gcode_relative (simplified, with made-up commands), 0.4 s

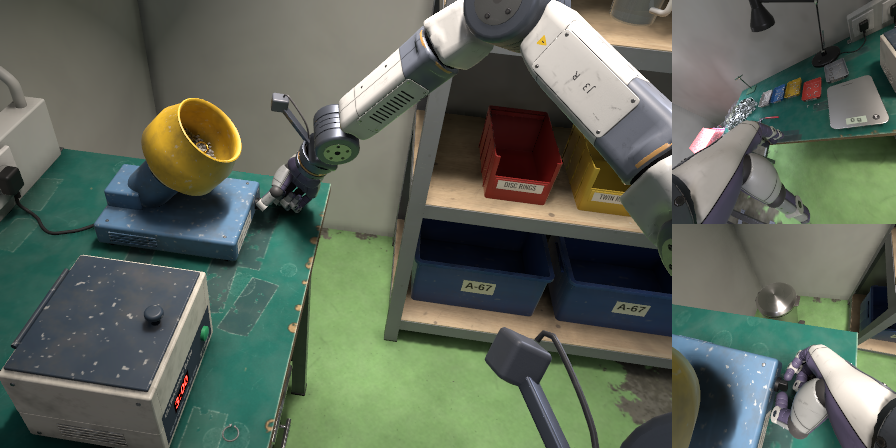R 372 -772 20, 72 6 -69, -44 -74 -51, 8, tips 18 31 106, 18 65 108, 7 43 71, -10 40 62, -22 40 56. L 498 -53 260, 0 0 -100, -100 0 0, 96, tips 15 12 123, 21 -106 124, 4 -106 125, -13 -107 122, -28 -104 102. Base. Camera 583 -16 672, -33 -68 -66, -92 38 6

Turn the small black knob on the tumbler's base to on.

T1 G91 G1 X-31.6 Y17.8 Z31.2 A-4.1 B2.3 C-0.1 S28.2
T1 M100 (thumb) -1.6 -10.5 0.4
T1 M100 (index) -1.2 9.8 0.0
T1 M100 (middle) 0.0 0.1 1.0
T1 M100 (ring) 0.1 -0.3 2.6
T1 M100 (little) 0.4 -0.2 1.0
